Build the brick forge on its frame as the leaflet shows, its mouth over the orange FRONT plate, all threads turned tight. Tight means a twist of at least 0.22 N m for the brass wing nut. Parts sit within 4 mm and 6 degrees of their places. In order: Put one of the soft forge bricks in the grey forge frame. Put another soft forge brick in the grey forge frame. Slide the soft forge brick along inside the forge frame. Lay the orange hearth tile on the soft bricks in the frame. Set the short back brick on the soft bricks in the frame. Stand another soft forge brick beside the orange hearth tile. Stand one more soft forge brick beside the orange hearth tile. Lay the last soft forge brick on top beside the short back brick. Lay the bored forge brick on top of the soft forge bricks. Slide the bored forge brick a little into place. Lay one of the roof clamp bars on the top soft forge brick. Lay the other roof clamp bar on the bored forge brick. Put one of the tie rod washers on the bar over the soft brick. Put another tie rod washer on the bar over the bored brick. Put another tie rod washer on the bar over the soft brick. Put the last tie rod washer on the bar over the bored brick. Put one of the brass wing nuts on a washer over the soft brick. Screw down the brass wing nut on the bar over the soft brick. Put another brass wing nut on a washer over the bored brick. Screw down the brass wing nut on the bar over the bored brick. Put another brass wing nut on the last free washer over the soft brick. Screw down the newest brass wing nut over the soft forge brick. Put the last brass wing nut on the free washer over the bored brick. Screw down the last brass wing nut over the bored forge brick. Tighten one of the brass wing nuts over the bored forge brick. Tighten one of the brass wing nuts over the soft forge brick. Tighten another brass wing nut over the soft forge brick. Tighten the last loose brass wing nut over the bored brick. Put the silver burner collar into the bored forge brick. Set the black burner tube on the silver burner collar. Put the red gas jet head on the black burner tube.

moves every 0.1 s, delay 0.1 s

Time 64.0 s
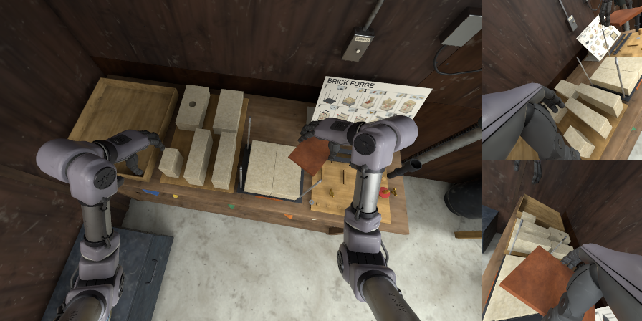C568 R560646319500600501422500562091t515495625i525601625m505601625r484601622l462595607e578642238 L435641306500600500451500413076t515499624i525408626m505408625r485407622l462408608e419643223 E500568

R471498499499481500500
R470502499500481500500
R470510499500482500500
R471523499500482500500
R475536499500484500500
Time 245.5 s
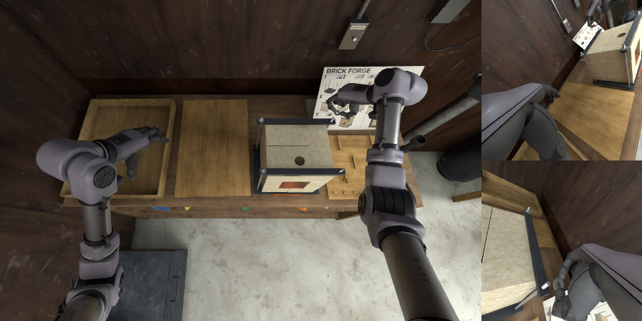C568 R586659358500600500430500571008t515529609i522560610m505545564r488543557l472539552e580620268 L431643309500600500449500414096t515525617i527382616m505381617r483381614l458387595e413645226 E500568

R494505492
R495506492
R498505497
hold
R500501500
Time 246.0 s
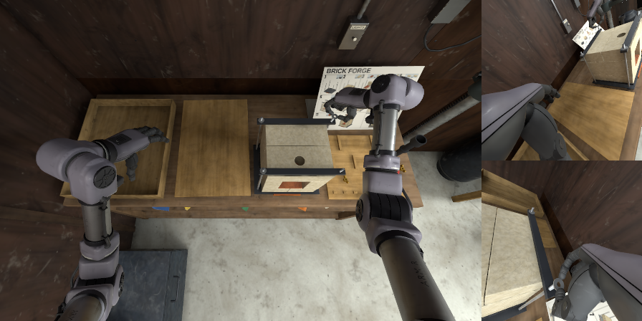C568 R584661356500600500430500571008t515529609i522560610m505545564r488543557l472539552e579623265 L431643309500600500449500414096t515525617i527382616m505381617r483381614l458387595e413645226 E500568

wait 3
R500501500
R500502499
R500502499
R500502500
R500502501
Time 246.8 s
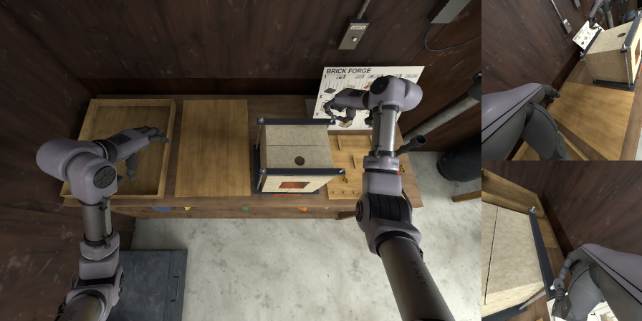C568 R584662355500600500430500571008t515529609i522560610m505545564r488543557l472539552e579623264 L431643309500600500449500414096t515525617i527382616m505381617r483381614l458387595e413645226 E500568

R500503500
R500500500
hold
hold
Rt502506498
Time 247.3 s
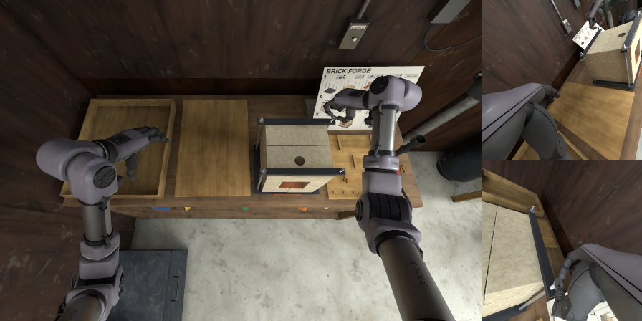C568 R584662356500600500430500571007t515529609i522559609m505545564r488543557l472539552e579623265 L431643309500600500449500414096t515525617i527382616m505381617r483381614l458387595e413645226 E500568

hold
hold
R503495501
R505491504
R507492506
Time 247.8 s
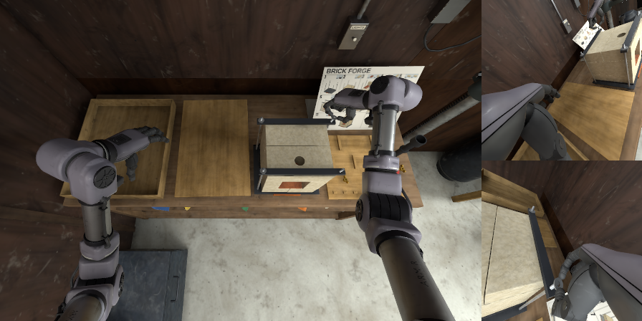C568 R584661356500600500430500571007t516529609i522560610m505545564r488543557l472539552e580623265 L431643309500600500449500414096t515525617i527382616m505381617r483381614l458387595e413645226 E500568

R506497506
R504498504
R501499502
hold
hold
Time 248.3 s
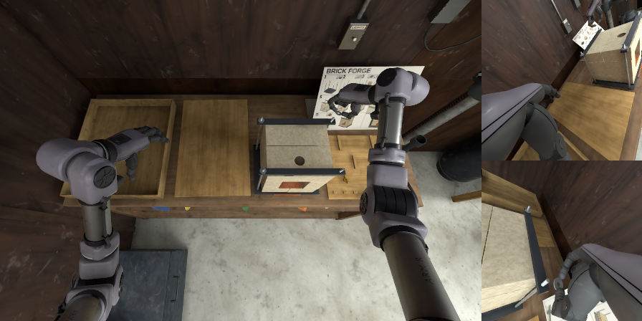C568 R587659358500600500430500571007t516529609i522560610m505545564r488543557l472539552e580619268 L431643309500600500449500414096t515525617i527382616m505381617r483381614l458387595e413645226 E500568

hold
hold
hold
R499501500
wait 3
R500499500503500497500
R499499499507500495500
